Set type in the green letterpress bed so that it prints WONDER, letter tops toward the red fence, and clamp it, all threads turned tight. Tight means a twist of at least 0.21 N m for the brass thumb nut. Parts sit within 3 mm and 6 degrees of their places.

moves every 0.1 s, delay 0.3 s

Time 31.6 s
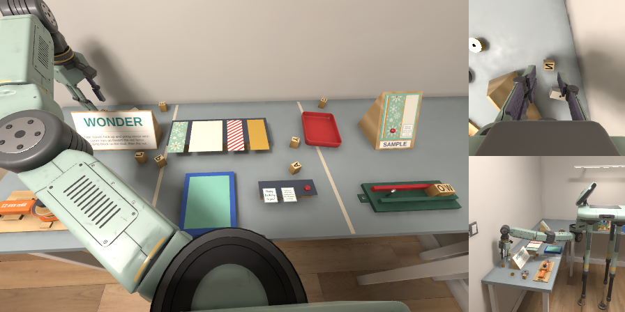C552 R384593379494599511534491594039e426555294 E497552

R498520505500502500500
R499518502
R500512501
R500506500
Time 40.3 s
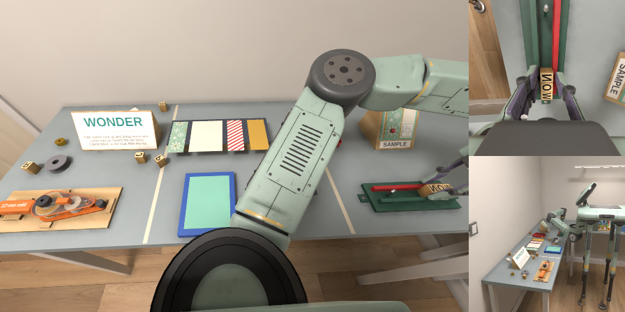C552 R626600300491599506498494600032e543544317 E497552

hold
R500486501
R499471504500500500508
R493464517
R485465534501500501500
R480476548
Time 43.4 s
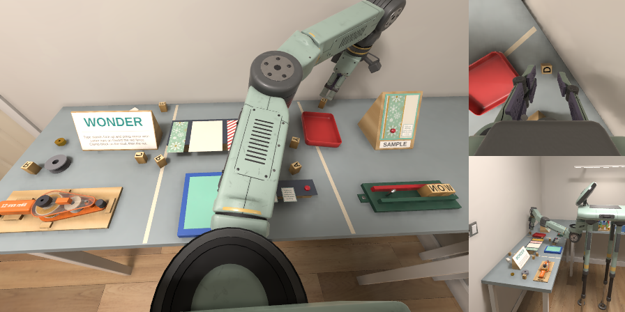C552 R588593394497598519558486580039e520549329 E497552

R500516501
R500511501
R500506500
hold
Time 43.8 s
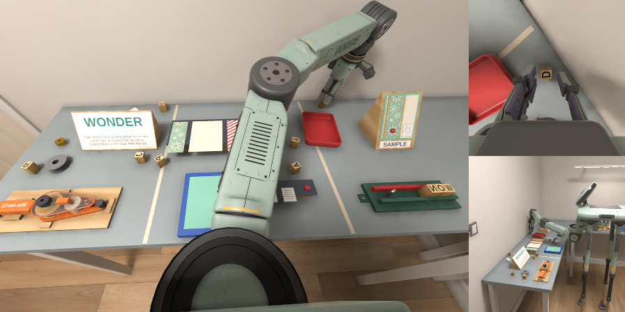C552 R588600396497598519559487579039e519552330 E497552

hold
R500500500500500500481
hold
hold
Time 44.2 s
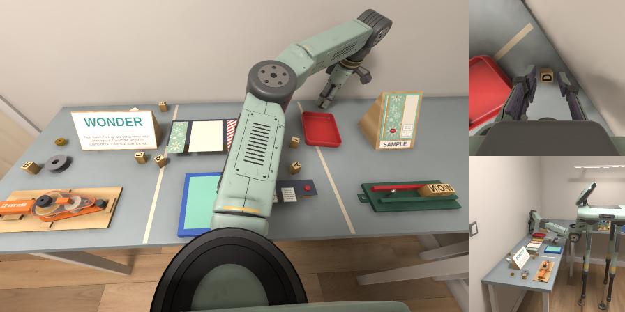C552 R588603396497598519559486579040e519554330 E497552

hold
hold
hold
R500500500500500500496
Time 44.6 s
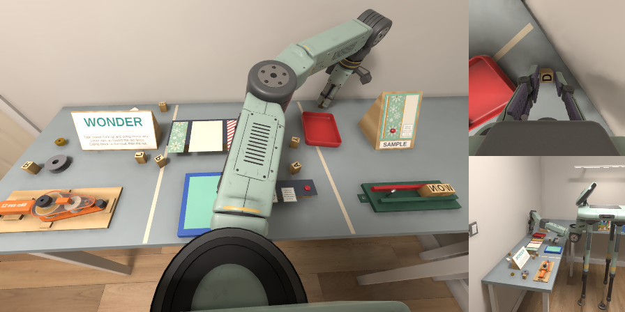C552 R588603396497598519559486579024e519554330 E497552

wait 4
R500486499
R501471496500499500500
R506461483500496500500
R511460469499493500500
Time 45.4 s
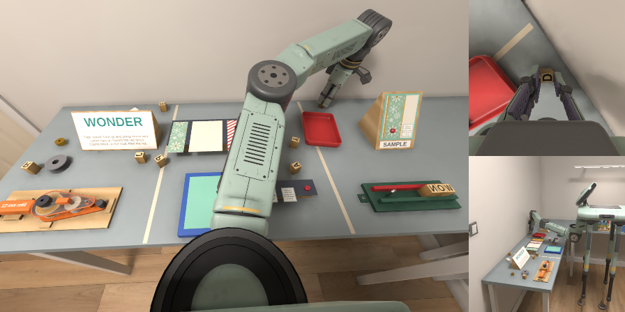C552 R588603396497598519559487579024e519554330 E497552

R515472456499491501500
R518486446499489501500
R520497441499488500500
R519501442498488500500
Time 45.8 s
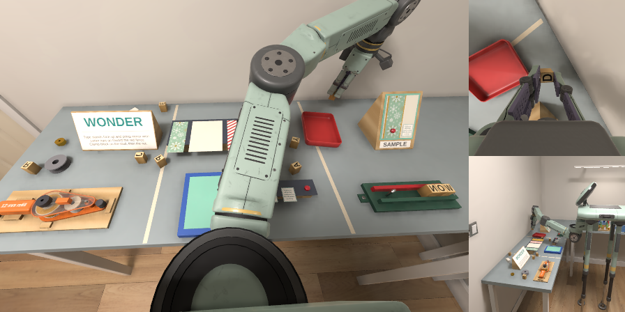C552 R591587387496598518553486584024e520546328 E497552

R519503441498487500500
R520503441498487500500
R520503441498487501500
R520503441498487501500
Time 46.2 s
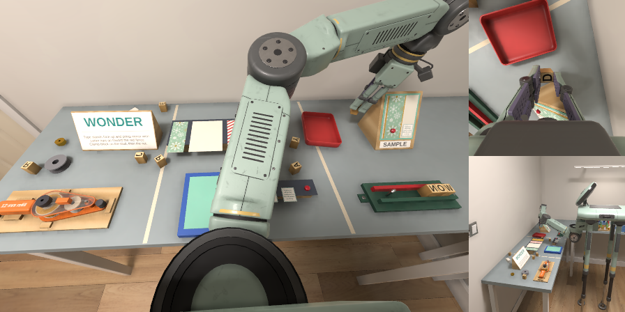C552 R599585362492598517538487592024e519541326 E497552

R520503440499487500500
R520503442499488500500
R520503441499489500500
R519503443499490500500
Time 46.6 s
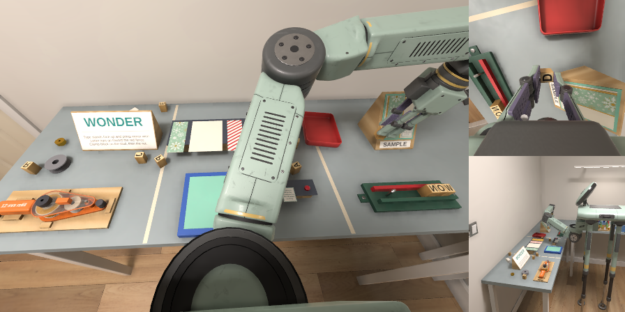C552 R608586336489598514519489598024e524538323 E497552

R519505445499491500500
R517508451498493500500
R510515470499496500500
R503519490499498499500
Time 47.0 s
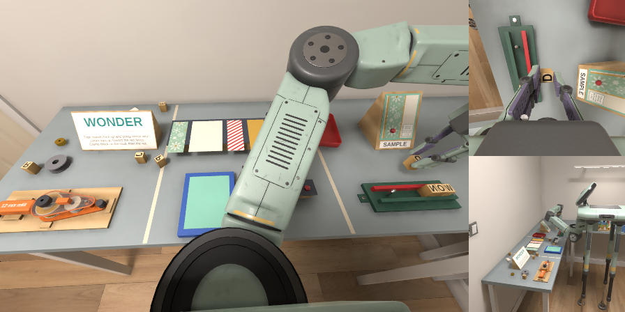C552 R616587310487598511503489599024e534536319 E497552

R501514499
hold
hold
hold
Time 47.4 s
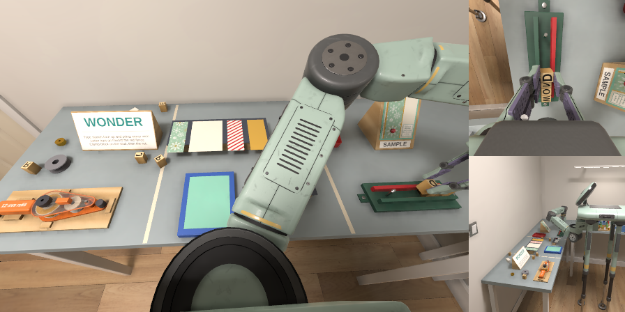C552 R620594299486599509497491600024e541538316 E497552

R500501500
R500503500
R501505500
R501505501500501500500
R501505500
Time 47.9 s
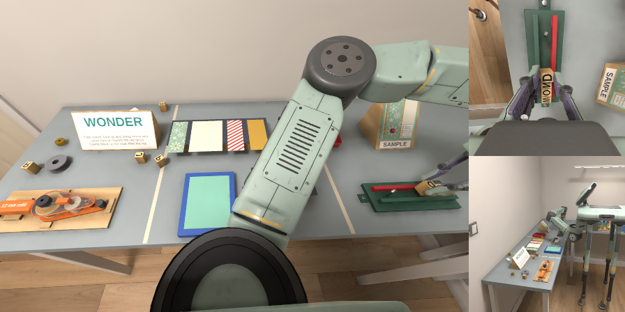C552 R620595299487599509497491600024e541539316 E497552

R501505500
R501505500
R500504500
R500505499
